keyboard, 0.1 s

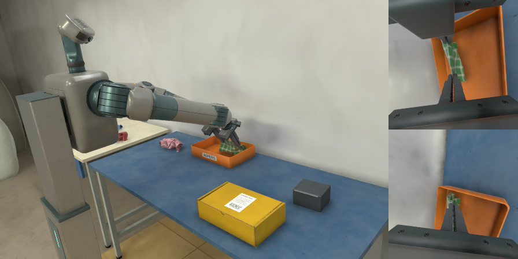R 188 651 1643, 35 84 41, -63 54 -56, 4. L 109 650 1732, 45 84 30, -63 54 -56, 4. Base. Camera 751, -3 31 95, 99 11 0

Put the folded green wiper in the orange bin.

R> a6 f6 s5 k1 j1 x1 L> a6 f7 s5 k1 j1 x4
